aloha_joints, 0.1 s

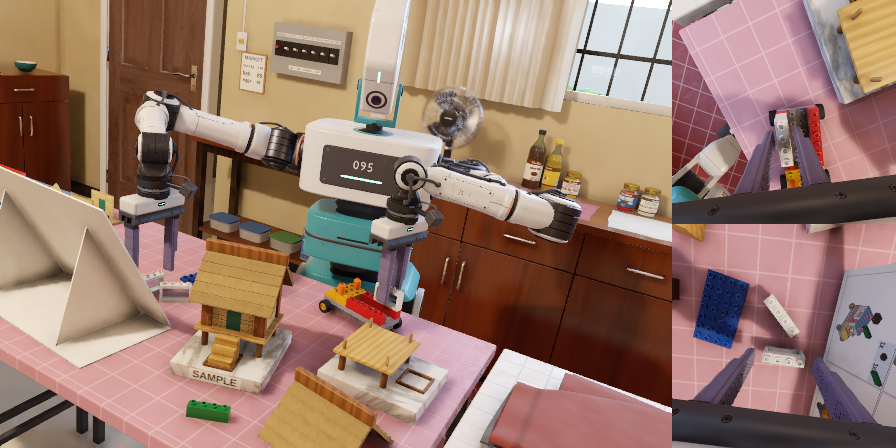R joints 117 60 -118 96 -77 85 -40, 469 -356 853, 0 0 -100, 95 -31 0, 84. L joints 93 39 -80 118 98 -99 -40, 373 131 874, 0 0 -100, 86 -51 0, 27. Torso joints 241. Base. Camera 1474 228 1371, -93 -19 -31, -24 96 13
[1.622, 0.673, -1.398, 2.063, 1.703, -1.735, -0.702, 0.21, 2.044, 1.047, -2.058, 1.683, -1.348, 1.476, -0.692, 0.66, 0.241, 0.000, 0.000, 0.000]

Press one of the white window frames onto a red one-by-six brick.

[1.620, 0.671, -1.398, 2.060, 1.704, -1.734, -0.703, 0.21, 2.023, 1.050, -2.062, 1.688, -1.361, 1.453, -0.690, 0.66, 0.241, 0.000, 0.000, 0.000]
